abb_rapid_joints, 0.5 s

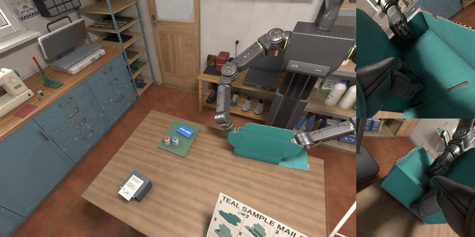R joints 57 39 -84 59 117 -60 -102, 525 -213 888, 9 1 -100, -21 98 -1, 4, tips 13 35 102, 18 51 105, 4 52 105, -10 63 102, -23 62 92. L joints 61 23 -103 74 83 -21 -18, 502 -3 865, 0 -7 -100, -41 91 -7, 0, tips 15 -36 103, 18 -47 105, 4 -42 103, -9 -38 101, -23 -43 91. Torso joints 874. Base. Camera 1258 -70 1832, -55 -43 -71, -53 84 -9
T_ROB_R: MoveAbsJ [57.5,38.6,-84.1,58.7,116.9,-59.8,-102.0], vmax, fine, tool0;
T_ROB_R: g_MoveTo 3.9;
T_ROB_R: Set_thumb [13.5,34.8,102.1];
T_ROB_R: Set_index [18.0,50.7,105.0];
T_ROB_R: Set_middle [3.9,51.8,104.9];
T_ROB_R: Set_ring [-10.4,63.3,101.9];
T_ROB_R: Set_little [-22.5,62.2,91.6];
T_ROB_L: MoveAbsJ [61.2,23.1,-103.1,74.0,83.4,-20.6,-17.7], vmax, fine, tool0;
T_ROB_L: g_MoveTo 0.0;
T_ROB_L: Set_thumb [14.7,-35.6,102.6];
T_ROB_L: Set_index [17.5,-46.6,104.8];
T_ROB_L: Set_middle [3.8,-42.5,102.9];
T_ROB_L: Set_ring [-9.4,-38.4,100.8];
T_ROB_L: Set_little [-23.1,-43.4,91.1];
Set_torso [874.1];
Set_base [0.0,0.0,0.0];

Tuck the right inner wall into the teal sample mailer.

T_ROB_R: MoveAbsJ [57.6,38.9,-84.2,59.4,116.8,-59.8,-101.7], vmax, fine, tool0;
T_ROB_R: g_MoveTo 0.4;
T_ROB_R: Set_thumb [16.8,58.7,89.2];
T_ROB_R: Set_index [16.9,33.7,98.0];
T_ROB_R: Set_middle [4.0,42.8,101.9];
T_ROB_R: Set_ring [-10.4,56.6,101.0];
T_ROB_R: Set_little [-23.3,58.1,91.6];
T_ROB_L: MoveAbsJ [60.7,22.4,-102.9,73.1,84.5,-20.7,-19.4], vmax, fine, tool0;
T_ROB_L: Set_thumb [17.1,-61.2,88.0];
T_ROB_L: Set_index [16.6,-29.6,97.8];
T_ROB_L: Set_middle [4.0,-38.7,101.3];
T_ROB_L: Set_ring [-9.3,-38.0,100.6];
T_ROB_L: Set_little [-23.2,-43.4,91.2];
